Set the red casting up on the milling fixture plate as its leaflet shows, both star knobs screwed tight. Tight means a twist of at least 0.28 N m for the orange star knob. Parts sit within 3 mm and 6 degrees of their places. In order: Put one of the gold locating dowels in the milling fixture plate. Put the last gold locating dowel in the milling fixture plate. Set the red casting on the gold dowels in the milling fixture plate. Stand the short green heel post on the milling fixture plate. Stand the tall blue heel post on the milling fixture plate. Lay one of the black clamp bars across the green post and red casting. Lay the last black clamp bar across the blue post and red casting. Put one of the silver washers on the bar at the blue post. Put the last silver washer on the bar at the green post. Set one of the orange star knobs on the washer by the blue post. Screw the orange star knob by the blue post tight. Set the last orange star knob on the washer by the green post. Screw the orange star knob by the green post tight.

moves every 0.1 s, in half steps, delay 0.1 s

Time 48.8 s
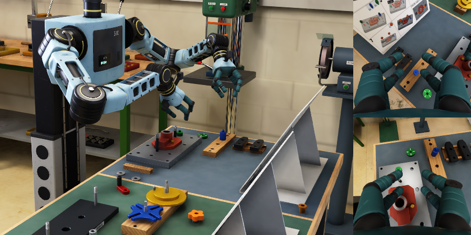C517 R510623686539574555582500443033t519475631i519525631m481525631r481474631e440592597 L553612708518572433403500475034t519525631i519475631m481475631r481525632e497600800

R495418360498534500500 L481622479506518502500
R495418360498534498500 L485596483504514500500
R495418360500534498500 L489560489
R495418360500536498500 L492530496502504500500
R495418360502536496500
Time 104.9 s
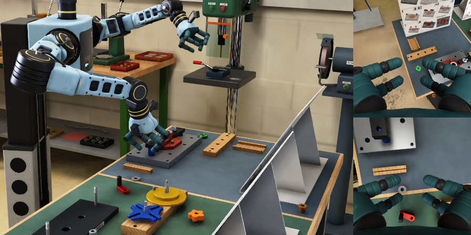C517 R484638623521594528588495453032t519476609i519524610m481525610r481476610e414564563 L527577744554567449431500428029t519523609i519477609m481477609r481522609e439565815

R452572498481484519500t500499500i500500499m500500499r500499499
R472540499487490513500t500499500i500501500r500499500
R486518499
hold
hold
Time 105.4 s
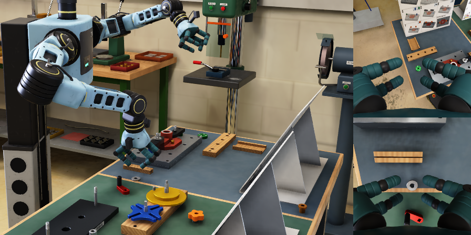C517 R476650623508598519592500461032t519475609i519524609m481524609r481476609e418571564 L527577744554567449431500428029t519523609i519477609m481477609r481522609e439565815

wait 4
R500498500
hold
hold
R502512504
R502528506
R502542506
R500548502
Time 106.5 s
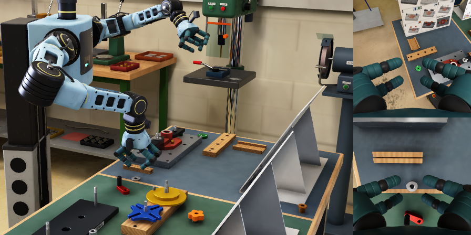C517 R477652623508598519592500461033t519475609i519524609m481524609r481476609e419573564 L527577744554567449431500428029t519523609i519477609m481477609r481522609e439565815

R500542502
R498534500
hold
R496510500
hold
